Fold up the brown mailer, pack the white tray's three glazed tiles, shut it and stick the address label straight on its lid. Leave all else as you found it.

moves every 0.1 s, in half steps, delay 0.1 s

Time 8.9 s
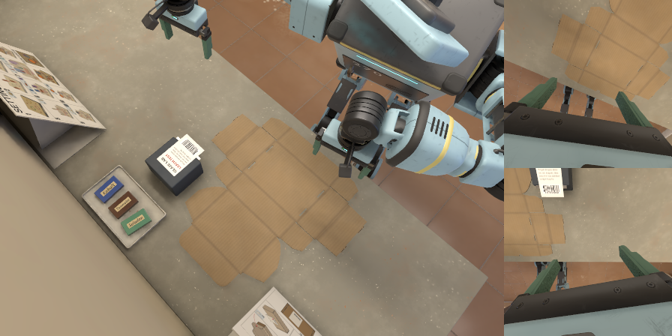C567 R461692414499600500414500552110e480656486 L554706339499600500415500553110e627664317

hold
B499503494
B496509480
B492517461
B490523447
B489526442
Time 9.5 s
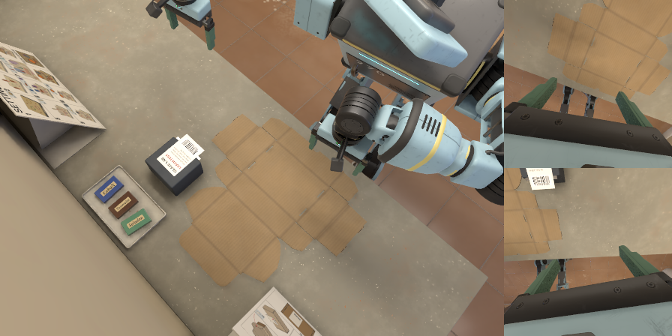C567 R464692425500600500419500559110e487656493 L551706343500600500419500559110e624664316

B490524446
B492519456
B495511474
hold
hold
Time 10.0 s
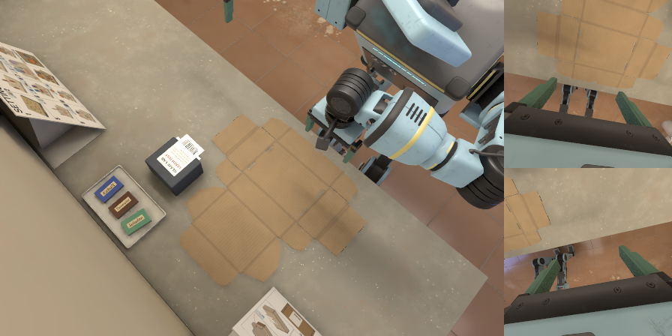C567 R475691447499600500429500570110e510656512 L548706352499600500430500571110e614664314

hold
hold
hold
hold
hold
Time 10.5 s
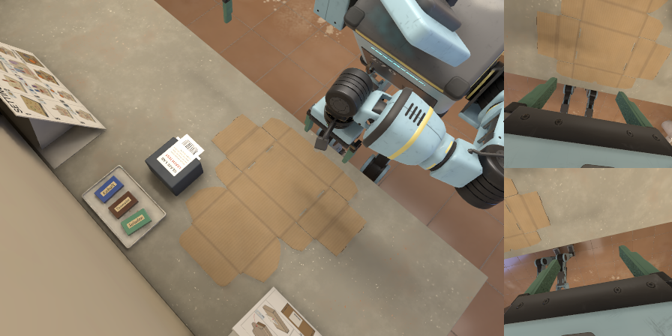C567 R474691446499600500429500570110e510656512 L548706352499600500429500571110e614664314

R509516489486500496460 L499508490500500500460
R522530475470498492460 L501516477500500500460
R530540462459498488460 L500522466500500500460
R533544450450498486460 L500526460500500500460
R534546433443496484460 L501532454500500500460
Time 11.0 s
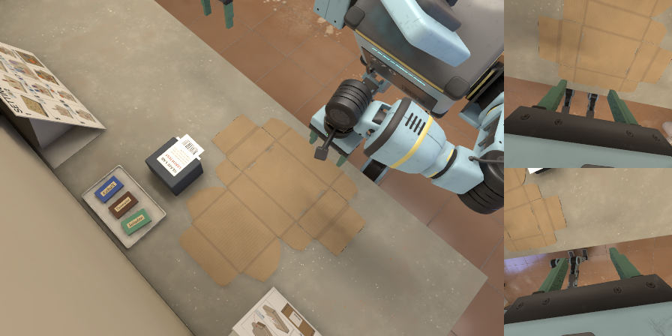C567 R479698440506597477429521567070e508668517 L548709347499600500429500571069e615666312

R537542417438496481460 L499534450500500500460
R538534405436496482460 L499534448500500500460
R535526397441498485466 L499534450500500500467
R527518412459498488500 L501528456
R519508433474498491500 L502520466
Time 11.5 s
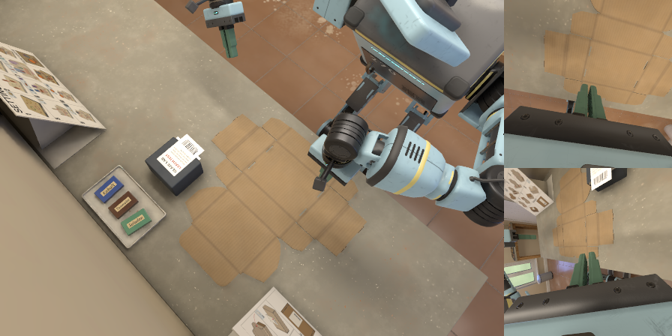C567 R489708416520569431433562542000e505702519 L547718333500600500429499571000e620673307

R517504445482498495500e500430508 L502518472
R514506450486500496500e507368508 L501518475
R509510449e502352487 L500520473
R509512447498502499500e493386462 L499520471
R512512444e485422450 L499520469
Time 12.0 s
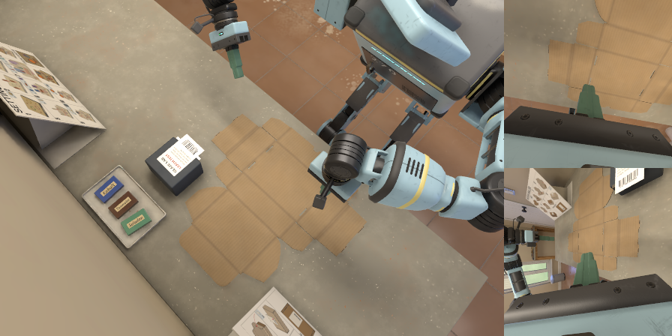C567 R493710402523559422435569533000e505680518 L548724326500600500429500571000e622676305

R510522436509500503500e477420425 L500524465
R508536424525502507500e472408389 L500528458
R499552421541502510500e476404359 L500532452
R487564431555502515500e483420342 L501536448
R469570447560504517500e489450342 L501534448
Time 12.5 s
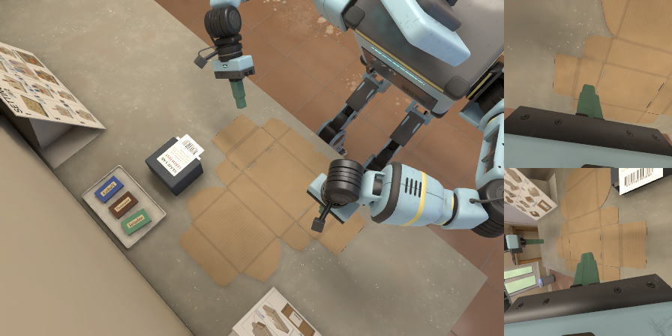C567 R494719383519575437432556547000e499657494 L548731315500600500429500571000e624680303

R454572460562504519500e491484346 L501534449
R446566468560504517500e490512359 L501530454
R444558473550502514500e490534380 L498528459
R447546478541502512500e479568412 L500522465
R455536484535502510500e471594440 L501518475
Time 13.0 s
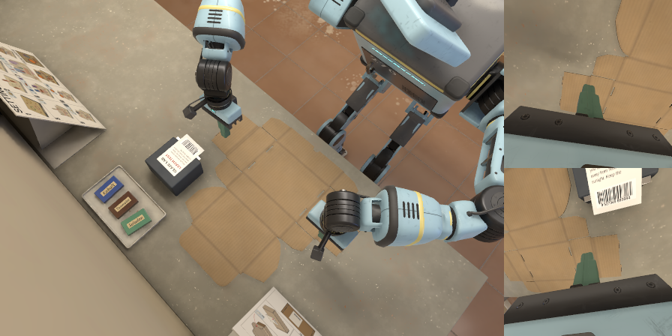C567 R482737372505598483428515568000e496654455 L548740302500600500429500571000e625685302

R459528490528502510500e474598458 L500514479
R474518497e485562477
R492506500505500503500e494524495 L501502496
hold
hold
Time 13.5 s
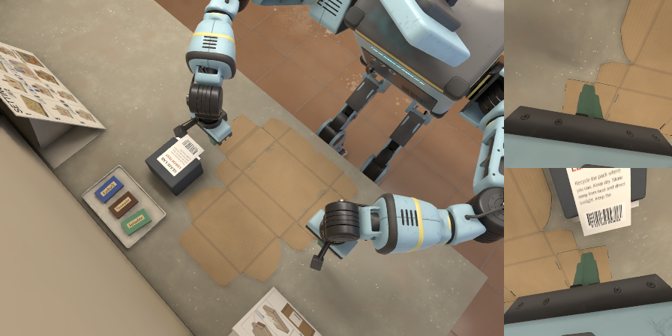C567 R475742371500600500429500570000e491673445 L548742298500600500429500571000e625687301

R504490547500504500500
R507476598498506499500
R510466622496506501500
R515464625497506505500
R522462619499506509500 L500500500
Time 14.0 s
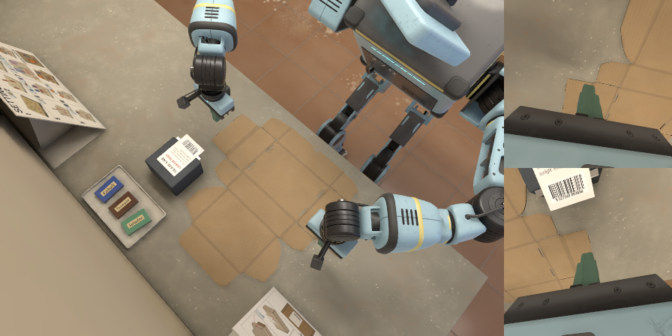C567 R477737391499600499432500573000e489669463 L548742298500600500429500571000e625687301

R524460618498506513500e518510633
R529460615501506516500
R533462609503504518500
R536466596508502519500
R535470586514500517500
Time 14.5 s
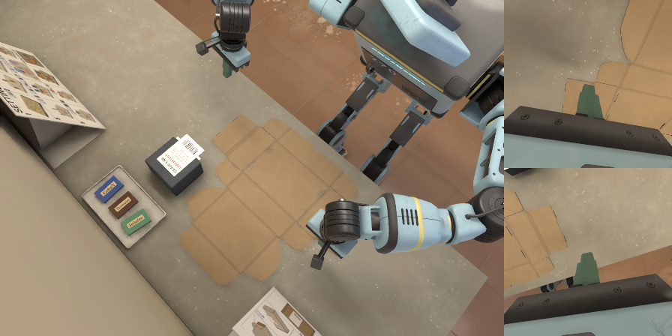C567 R484726421485599498436491576000e495671496 L548742298500600500429500571000e625687301

R530470577519498515500
R525470570523498514500
R519468563526498511500
R510464562530500508500
R503460566530504503500e509486510
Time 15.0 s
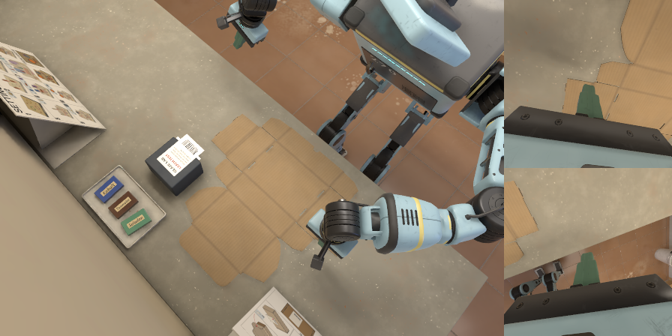C567 R491718440472595516437469572000e499674507 L548742298500600500429500571000e625687301

R497458566525508501500e516482518
R493464559516510497500e524480530
R492474550506512494500e530480535
R491480547500512494500e532488536
R490486536494510494500e528502537
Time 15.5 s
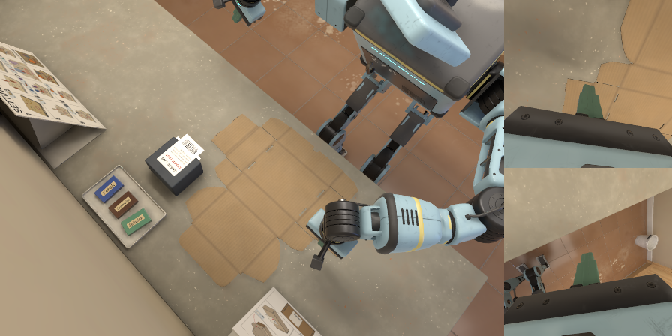C567 R490709455476592532443460571000e504670513 L548742298500600500429500571000e625687301

R492492528488508495500e523518535
R491494524486508496500e520524531
R489496520484506496500e518530530
R491500511482502497500e512538526
R490502503482498497500e513528521
